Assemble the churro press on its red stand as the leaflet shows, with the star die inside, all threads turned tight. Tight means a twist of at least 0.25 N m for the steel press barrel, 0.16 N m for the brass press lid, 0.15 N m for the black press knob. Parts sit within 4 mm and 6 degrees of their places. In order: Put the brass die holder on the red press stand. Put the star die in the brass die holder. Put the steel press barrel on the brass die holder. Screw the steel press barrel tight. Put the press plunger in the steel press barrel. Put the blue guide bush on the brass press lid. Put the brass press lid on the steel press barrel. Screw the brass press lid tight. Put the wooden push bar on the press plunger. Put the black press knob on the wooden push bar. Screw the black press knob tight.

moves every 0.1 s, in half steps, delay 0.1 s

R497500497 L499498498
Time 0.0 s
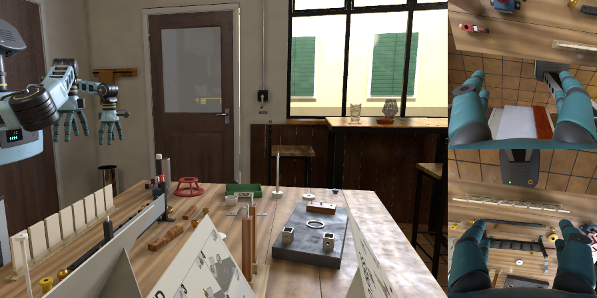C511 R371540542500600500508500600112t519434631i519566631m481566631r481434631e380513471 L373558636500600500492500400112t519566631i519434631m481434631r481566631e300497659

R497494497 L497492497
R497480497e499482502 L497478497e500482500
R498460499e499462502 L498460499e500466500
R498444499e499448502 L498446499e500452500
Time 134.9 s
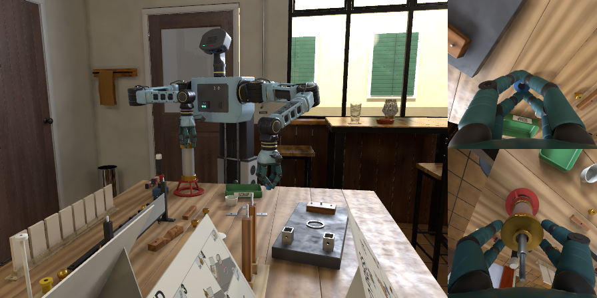C511 R456567655499600500544500410058t519463631i519537631m481536631r481462631e390512694 L542592569500600500405500469000t520499630i519492632m481498630r481505631e589511624

R499504504500530500500t500527493i500462488m500464488r500539488 Lm500508496r500489495
R499504504500568500500t500529492i500459486m500460486r500542485
R499504502500606500500
R499504502500632500500
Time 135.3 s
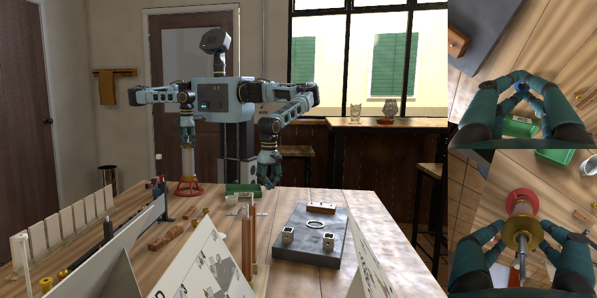C511 R456568656499600500516500401053t520466630i519535631m481534631r481466631e390513694 L542592569500600500405500469000t520499630i519492632m481498630r481505631e589511624

R499504502500646500500t499526493 Lt498494497i500514493
R499504502500650500500 Lm500509496r500488494
R499504502500652500500
R499504502500652500500
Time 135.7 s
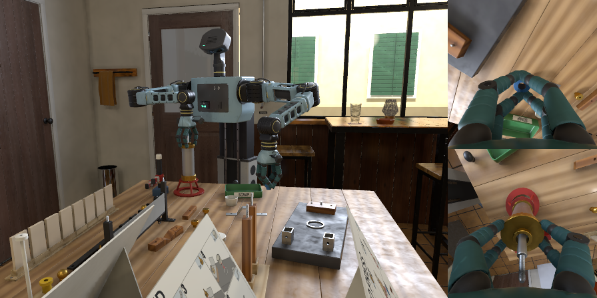C511 R456568656500600500438500421053t520466630i519535631m481534631r481465631e390514694 L542592569500600500405500469000t520499630i519492632m481498630r481505631e589511624

R499506502500652500500 Lm500509495
R499508502500652500500 Lt499493496i500515493
R499510502500652500500 Lr500487493
R499512502500652500500 Lm500510495
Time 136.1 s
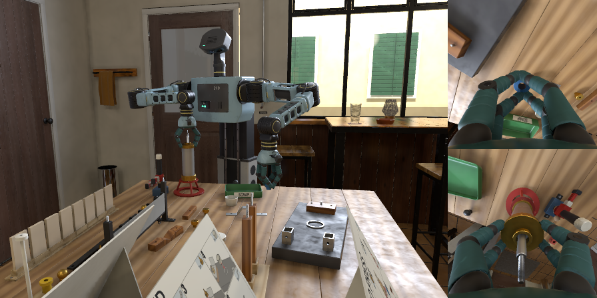C511 R456568656500600500400500495053t520466630i519535631m481534631r481466631e390516694 L542592569500600500405500469000t520499630i519492632m481498630r481505631e589511624

R499514502500652500500 Li500516492
R499516502500652500500
R499516502500652500500
R499516502500652500500
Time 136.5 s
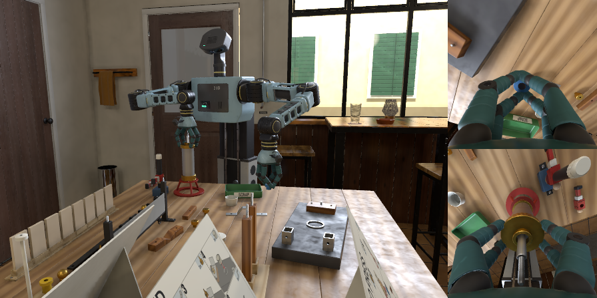C511 R456568656500600500431500573053t520466630i519535631m481534631r481466631e390518695 L542592569500600500405500469000t520499630i519492632m481498630r481505631e589511624

R498516501500652500500
R498516501500652500500
R499516504500652500500
R499516504500652500500
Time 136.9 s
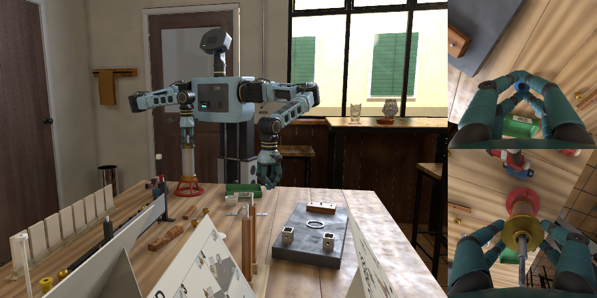C511 R456568656500600500510500600053t520466630i519535631m481534631r481466631e391521695 L542592569500600500405500469000t520499630i519492632m481498630r481505631e589511624

R499516504500654500500
R499514504500628500500
R499514504500582500500
R498514501500540500500
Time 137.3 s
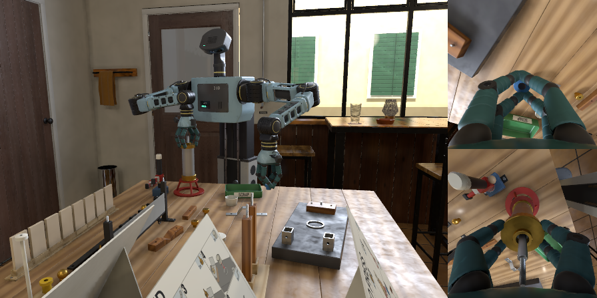C511 R456568656500600499573500568053t520466630i519535631m481534631r481466631e391524695 L542592569500600500405500469000t520499630i519492632m481498630r481505631e589511624

hold
Lt499494497i500514493m500508495r500488494
hold
Rt499520495i500468491m500469491r500531491
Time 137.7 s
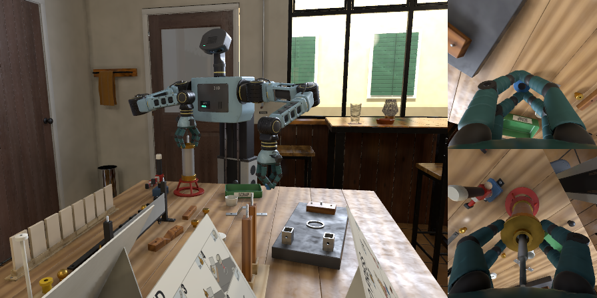C511 R456568656500600499577500564053t520466630i519535631m481534631r481466631e391524696 L542592569500600500405500469000t520499630i519492632m481498630r481505631e589511624

R500508500t500507499i500489498m500489498r500511498 Lm500509496
R500502500t500499500i500501500m500501500r500499500
R499500502t500497500i500503500m500503500r500497500
R499500502t500495500i500504500m500504500r500495500 Li500515493r500488494
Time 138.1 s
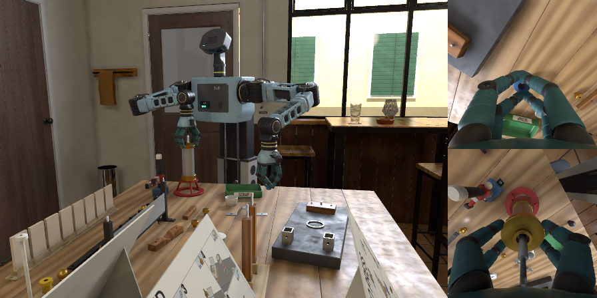C511 R456568656500600500577500564058t520464630i519539631m481537630r481464630e391524695 L542592569500600500405500469000t520499630i519492632m481498630r481505631e589511624

Rt499494500i500504500m500505500r500494500 Lt499494497
Rt499495501i500504501 Lm500509495r500487494
Rt499498501i500502501m500502501r500498501 Lm500510495
Ri500500501
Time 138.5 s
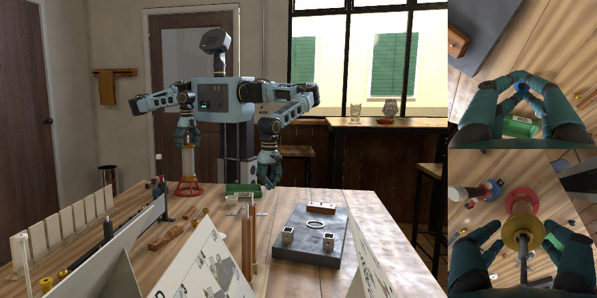C511 R456568656500600499578500563068t519458631i519543631m481541631r481459631e391524695 L542592569500600500405500469000t520499630i519492632m481498630r481505631e589511624

Ri500498500 Lt498493497r500487493
Li500516493
R499494502 L496494507500502500500
R499482502 L490486514500506500500t499493496i500516492
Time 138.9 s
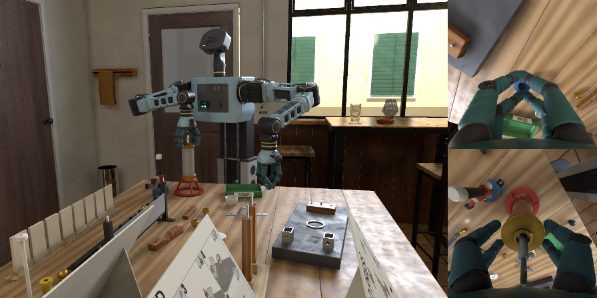C511 R456568656500600500578500563066t519459631i519541631m481541631r481459631e391524695 L542592569500600500405500469000t520499630i519492632m481498630r481505631e589511624

R495464509e492466498 L475470528500514500500
R486446519500502500500e484442504 L457452546500526500500
R468436537500506500500 L439434566500536500500
R448432558500514500500e453442555 L422420581500544500500
